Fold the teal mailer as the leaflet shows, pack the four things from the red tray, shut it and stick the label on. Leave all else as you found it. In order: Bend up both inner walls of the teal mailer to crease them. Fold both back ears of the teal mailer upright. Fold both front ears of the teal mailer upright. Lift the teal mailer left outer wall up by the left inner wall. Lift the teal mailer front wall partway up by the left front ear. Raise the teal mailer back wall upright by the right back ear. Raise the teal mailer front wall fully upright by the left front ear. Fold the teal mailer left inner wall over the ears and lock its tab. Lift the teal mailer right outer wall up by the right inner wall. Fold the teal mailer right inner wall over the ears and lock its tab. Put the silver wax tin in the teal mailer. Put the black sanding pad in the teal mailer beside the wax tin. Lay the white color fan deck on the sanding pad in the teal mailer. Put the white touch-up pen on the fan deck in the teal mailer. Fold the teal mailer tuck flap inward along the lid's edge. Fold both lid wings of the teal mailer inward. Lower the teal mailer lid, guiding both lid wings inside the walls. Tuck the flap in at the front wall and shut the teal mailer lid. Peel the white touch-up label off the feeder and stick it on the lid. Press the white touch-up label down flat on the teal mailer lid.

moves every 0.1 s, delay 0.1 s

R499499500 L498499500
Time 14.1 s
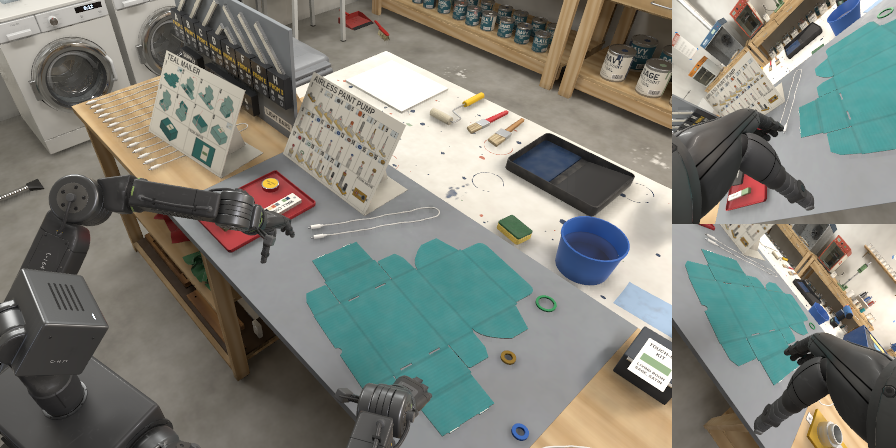C543 R529725365500600500555500583081t513490603i518589604m503590605r489590602l476588586e485677277 L467713458500600500445500417081t513510603i518411604m503410605r489410602l476412586e377663441

R498497500 L499498500
R498493500e501494501 L499493500e501494500
R498486499e501487500 L499486499e501487500
R499478499e501478500 L498478499e501479500
R499471499e501474501 L498472499e501474500
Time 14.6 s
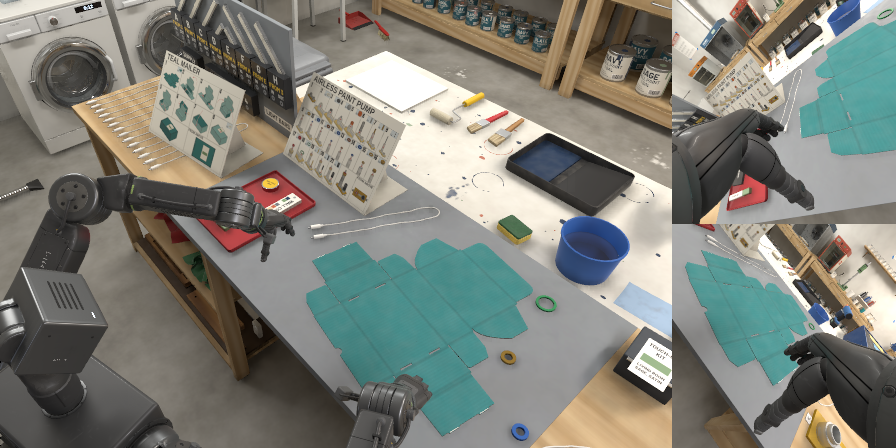C543 R529723365500600500555500583081t513490603i518589604m503590605r489590602l476588586e485676277 L467711459500600500445500417081t513510603i518411604m503410605r489410602l476412586e377661441

R499465500e501472501 L498465500e501471499
R498466500e501472501 L498466500e501471499
R498469500e501472501 L498468500e501472500
R498471500e501472500 L498471499e501473500
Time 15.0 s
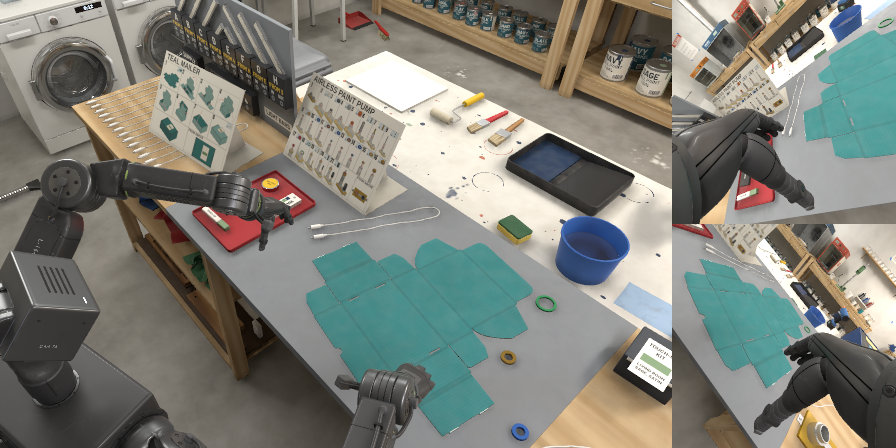C543 R529713365500600500555500583081t513490603i518589604m503590605r489590602l476588586e485667277 L467701458500600500445500416081t513510603i518411604m503410605r489410602l476412586e377652441

R498471500e501472501 L499472500e501473500
R499471500e501473500 L499472500e501473500
R499471499e501473500 L498471500e501473500
R499471499e501473500 L498471499e501473500
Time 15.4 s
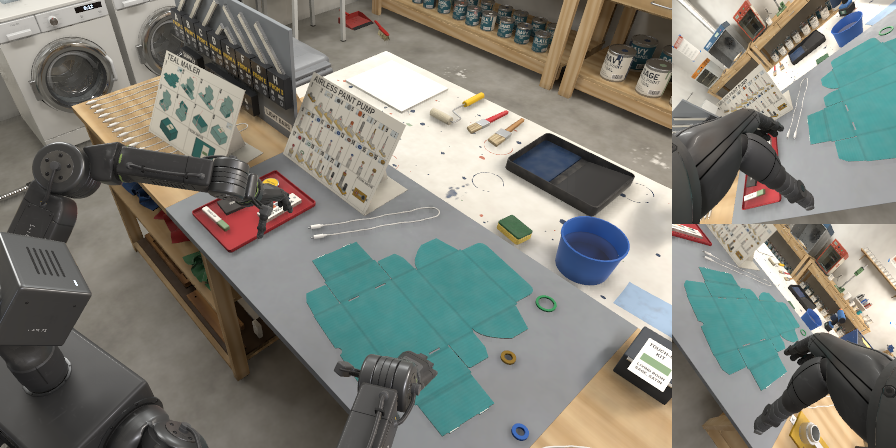C543 R529704365500600500555500583081t513490603i518589604m503590605r489590602l476588586e485658277 L467692458500600500445500417081t513510603i518411604m503410605r489410602l476412586e377643441

R498471499e501473500 L498472499e501473500
R498472500e501473501 L498473499e501473500
R498473500e501473501 L498473500e501473500
R498473500e501473501 L498473500e501473500
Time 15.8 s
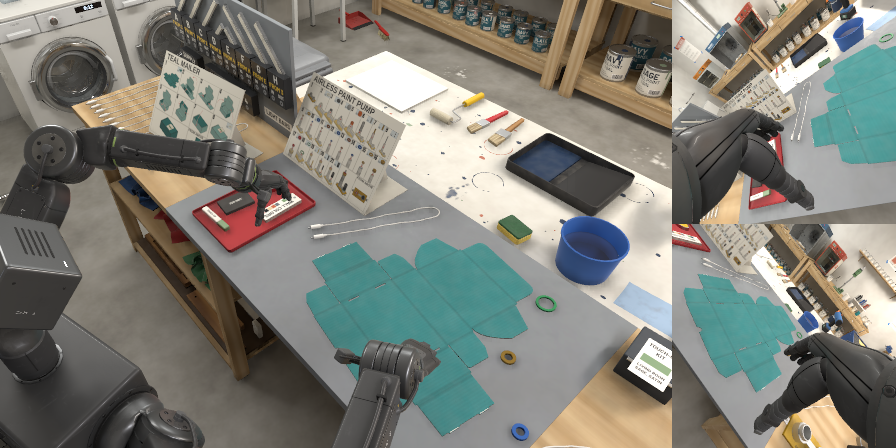C543 R529695365500600500555500583081t513490603i518589604m503590605r489590602l476588586e485649277 L467683458500600500445500417081t513510603i518411604m503410605r489410602l476412586e377634441

R498472500e501473501 L499472500e501473500
R498474499e501473501 L499474500e501474500
R498478499e501474501 L498478500e502475501
R499485499e502481501 L498485500e501482501
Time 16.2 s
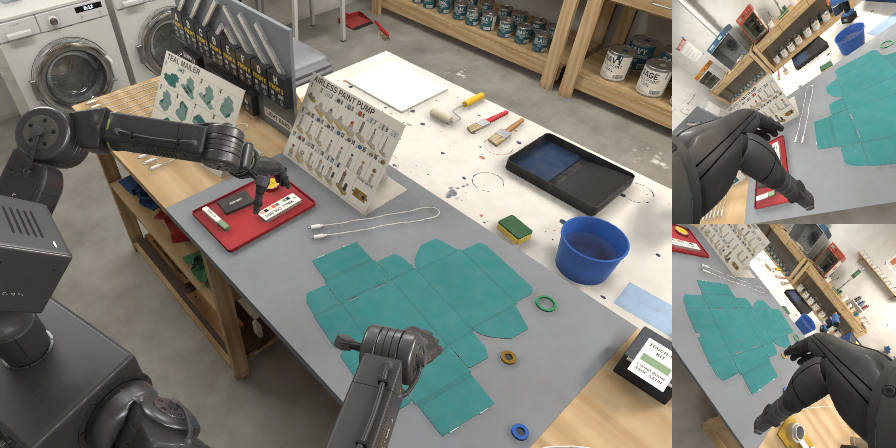C543 R529686365500600500555500583081t513490603i518589604m503590605r489590602l476588586e485640277 L467674458500600500445500417081t513510603i518411604m503410605r489410602l476412586e377625441

hold
hold
hold
R498498500
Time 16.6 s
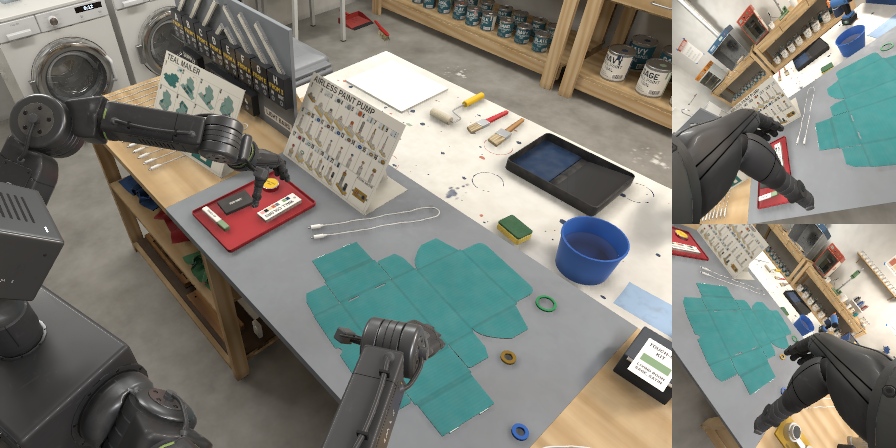C543 R529683365500600500555500583081t513490603i518589604m503590605r489590602l476588586e486635277 L467671459500600500445500417081t513510603i518411604m503410605r489410602l476412586e377621441

hold
hold
L498499499 B502500498
B509500489
B520499476
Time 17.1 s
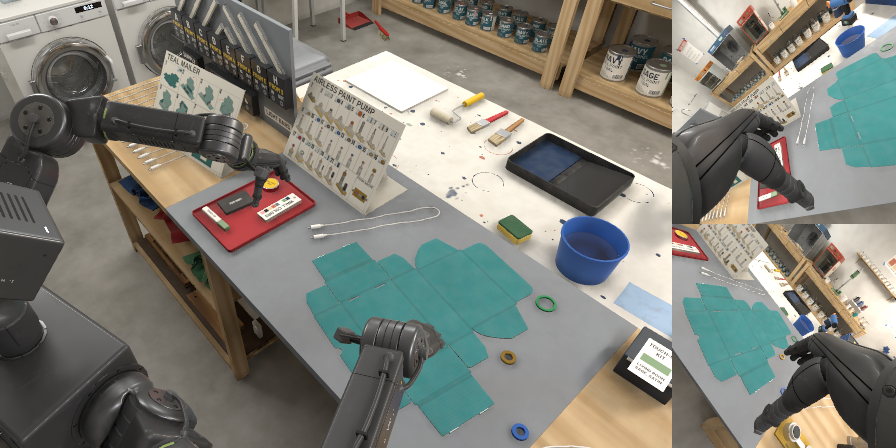C543 R529682365500600500555500583081t513490603i518589604m503590605r489590602l476588586e485635277 L467670458500600500445500417081t513510603i518411604m503410605r489410602l476412586e377621441

B531499462
B541498451
B548497442
B554496436
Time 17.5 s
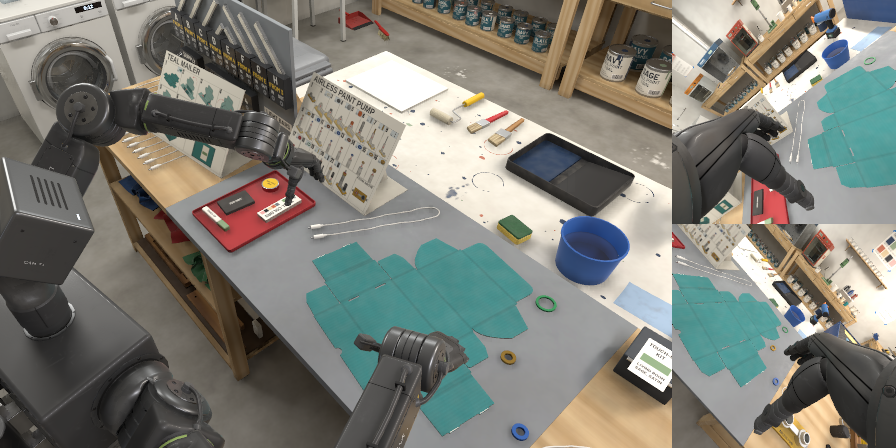C543 R541682358500600500566500575081t513490603i518589604m503590605r489590602l476588586e486635277 L492671459500600500434500425081t513510603i518411604m503410605r489410602l476412586e402621454

B556496432
B556496432
B552496436
B547497442
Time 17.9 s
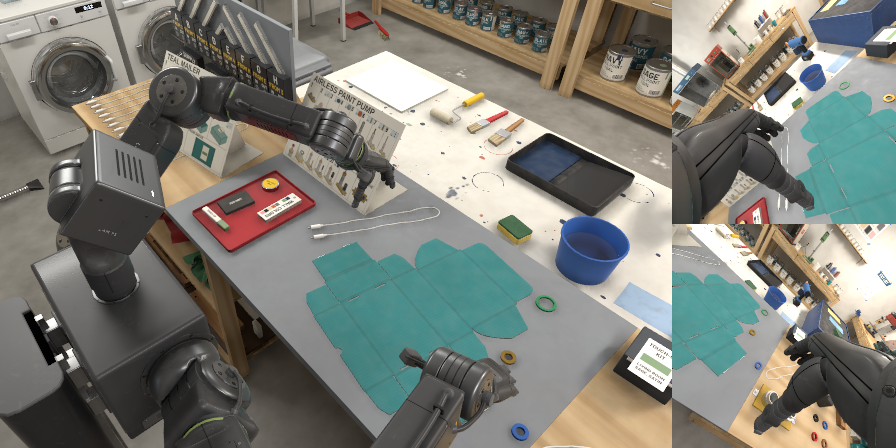C543 R556683345500600500580500561081t513490603i518589604m503590605r489590602l476588586e486635276 L528671454499600500421500439081t513510603i518411604m503410605r489410602l476412586e437621466

B540498451
B532499462
B521499475
B510499488
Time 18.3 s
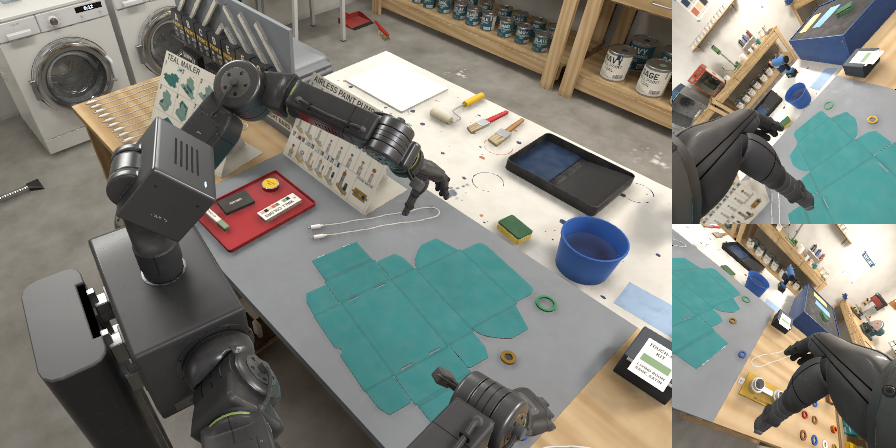C543 R563683337499600500586500552081t513490603i518589604m503590605r489590602l476588586e485635276 L547671448499600500414500448081t513510603i518411604m503410605r489410602l476412586e456620470

hold
hold
hold
hold
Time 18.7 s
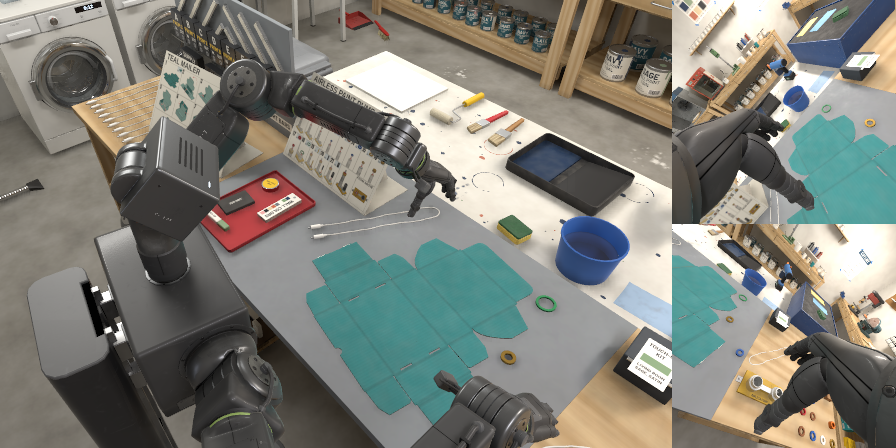C543 R563682335500600500586500551081t513490603i518589604m503590605r489590602l476588586e485635276 L548670446500600500414500449081t513510603i518411604m503410605r489410602l476412586e460620470

hold
hold
hold
hold
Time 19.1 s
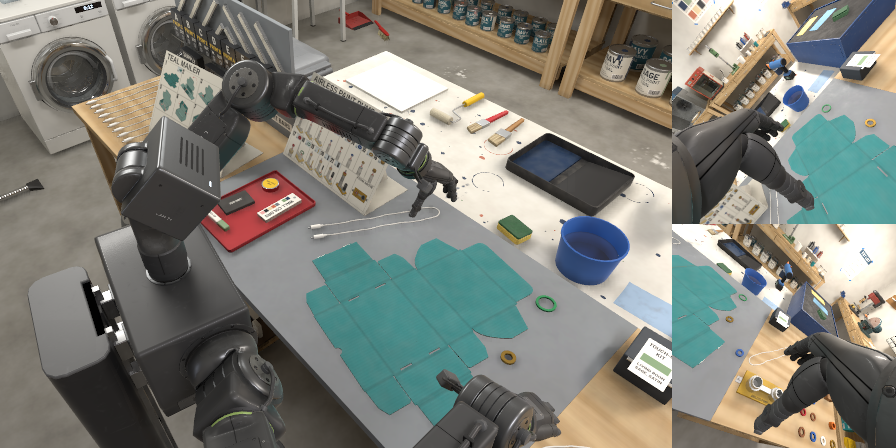C543 R564683336499600500586500551081t513490603i518589604m503590605r489590602l476588586e486635276 L549671447499600500414500449081t513510603i518411604m503410605r489410602l476412586e461621470

L497499500
Li499500500m500504500r500501500
Li498500500m500524497r500515501l500505502
Li496500500m501545480r500540492l503528506
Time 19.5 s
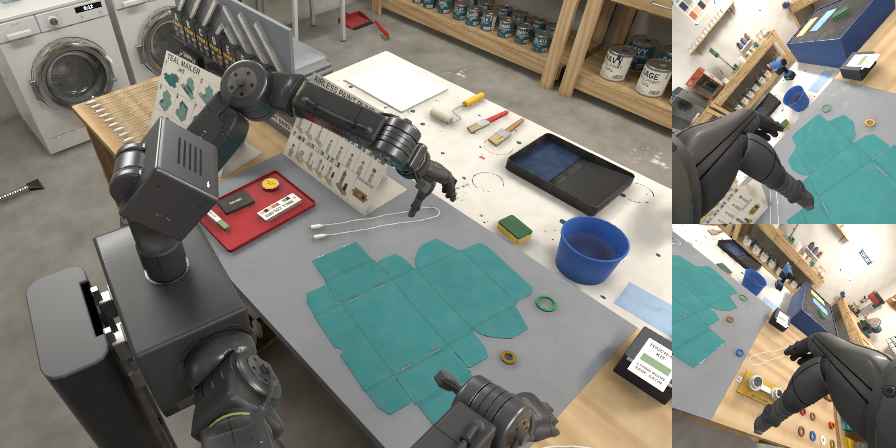C543 R563682335500600500586500551081t513490603i518589604m503590605r489590602l476588586e486635276 L549671447500600500414500449081t513510603i517411604m503413605r489411602l476412586e461621470

Li496500500m501545466r502553468l506550491
Lm501527462r502538454l506548467
Lm500510476l502527462
Ll501505473
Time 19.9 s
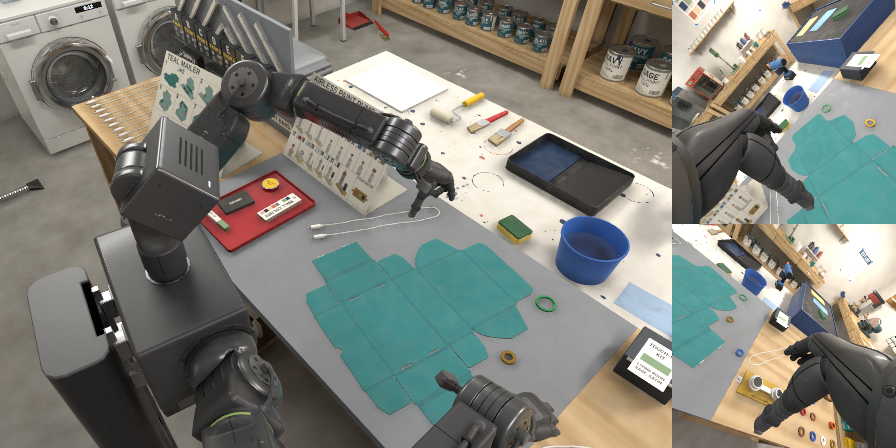C543 R563682335500600500586500551081t513490603i518589604m503590605r489590602l476588586e486635276 L549671447500600500414500449061t513510603i513412604m505462568r491466565l481468568e461621470

Lm501501497l501499492
Lr500500498l501500498
Ri499500500m500496500r500499500 Ll501500498
Ri498500500m500476497r500485501l500495502 Ll500499498
Ri496500500m501455480r501459492l503472506 Ll500500499
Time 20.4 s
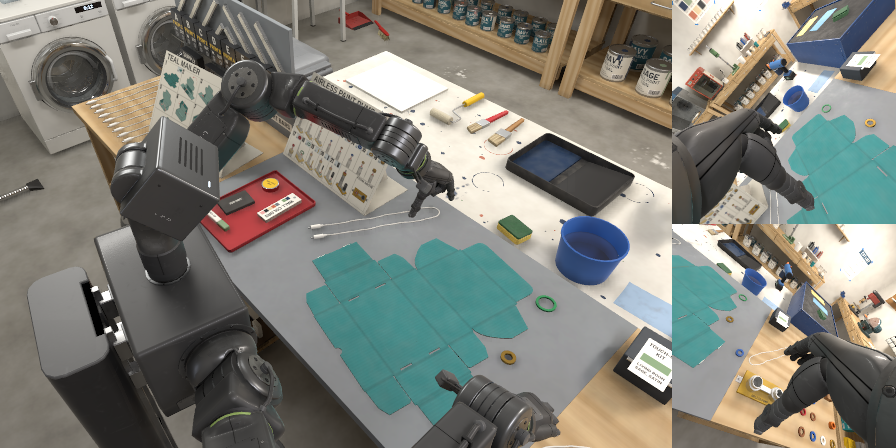C543 R564682336500600500586500551081t513490603i518589604m503589605r489590602l476588586e486635276 L549671447500600500414500449060t513511603i513412604m505464563r491466556l482468552e461621470

Ri496500500m502455466r502447467l506450491 Ll500500499
Rm501473462r502463457l506452467
Rr501485466l501474462
Rl501495475
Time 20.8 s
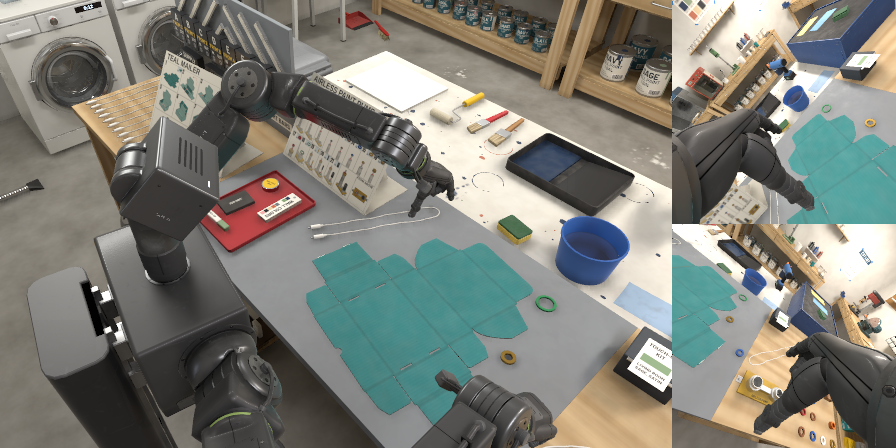C543 R563682335500600500586500551062t513490603i513588604m505539573r491535574l481538578e486635276 L549671447500600500414500449060t513511603i513412604m506464563r491466555l482468550e461621470

Rr500499494l501501490
R499500501t500502501i500498501r500500496l501500496 L498500501500501500500t500498501i500502501
R500508507502495501500t500507501i500493499 L493509508497506504500t500493501i500507499
R501517513505489503500t500510499i500488494 L488520516494511508500t500490498i500512494
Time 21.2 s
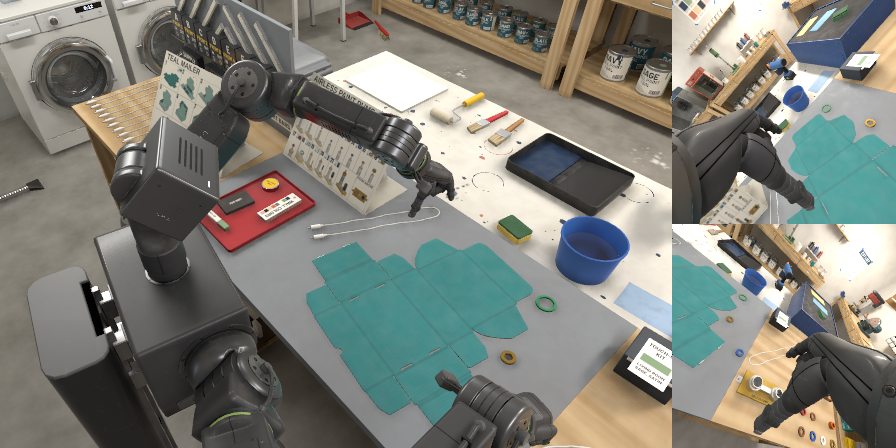C543 R563682335500600500586500551060t513490603i513587604m505537563r491533557l482532551e486635276 L549671447500600500414500450060t513510603i513413604m506464563r491466555l482468550e461621470

R502526519507485505500t500512494i500487489 L484529523491516510500t500488494i500513489
R504529523508483505500i500489488 L483533526489519511500i500511488
R504531524508482504500i500497494 L481535526488521509500i500503494
R503531524508481503500i500498496 L480535526487521508500i500503496
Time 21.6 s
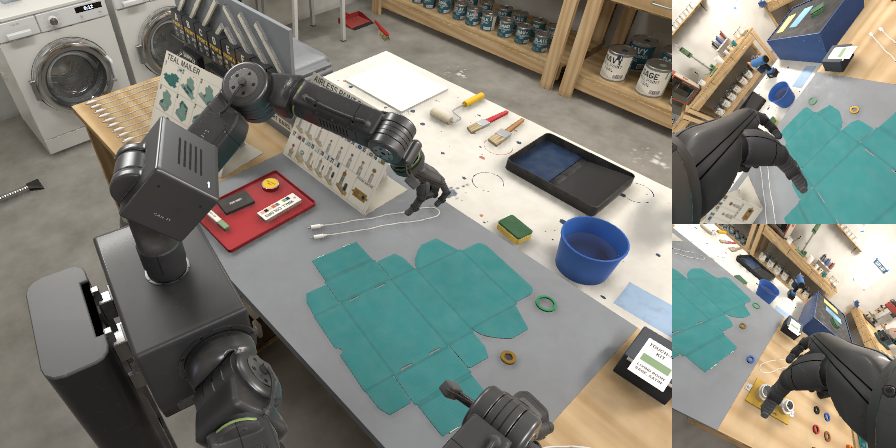C543 R565691342494600507577500564032t517509604i513569594m505537563r491534556l482532551e494645275 L544680453488599492407486466031t517491604i513431593m506464563r491466555l482468550e458630483

R503532523507481502500t499496490 L479536527487521506500t499504490e486536534
R503533524507481502500t499500488 L479537528486521504500t499500488
R503535525507481501500 L478539529486521501500
R503536526507481500500t500504494 L477541531486521498500t500496494
